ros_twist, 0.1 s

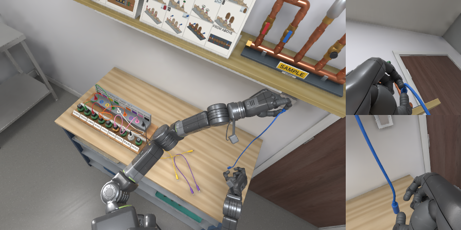R 601 152 1082, 10 78 -61, 99 -2 14, 12, tips 17 28 106, 18 66 108, 6 43 74, -10 40 66, -22 39 59. L 657 191 1536, 94 -31 -18, -16 6 -98, 1, tips 17 -35 106, 18 -57 109, 7 -45 63, -10 -43 56, -22 -42 51. Base. Camera 116 -18 2035, 28 49 -83, 93 -35 10

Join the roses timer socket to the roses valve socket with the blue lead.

right_twist: {linear: {x: -0.005, y: 0.039, z: 0.011}, angular: {x: 0.00, y: 0.00, z: 0.00}}
right_gripper: {position: 0.012}
right_thumb: {thumb_x: 0.000, thumb_y: 0.000, thumb_z: 0.000}
right_index: {index_x: 0.000, index_y: 0.000, index_z: 0.000}
right_middle: {middle_x: 0.000, middle_y: 0.000, middle_z: 0.000}
right_ring: {ring_x: 0.000, ring_y: 0.000, ring_z: 0.000}
right_little: {little_x: 0.000, little_y: 0.000, little_z: 0.000}
left_twist: {linear: {x: 0.000, y: 0.000, z: 0.000}, angular: {x: 0.00, y: 0.00, z: 0.00}}
left_gripper: {position: 0.000}
left_thumb: {thumb_x: 0.000, thumb_y: 0.000, thumb_z: 0.000}
left_index: {index_x: 0.000, index_y: 0.000, index_z: 0.000}
left_middle: {middle_x: 0.000, middle_y: 0.000, middle_z: 0.000}
left_ring: {ring_x: 0.000, ring_y: 0.000, ring_z: 0.000}
left_little: {little_x: 0.000, little_y: 0.000, little_z: 0.000}
cmd_vel: {linear: {x: 0.000, y: 0.000}, angular: {z: 0.00}}
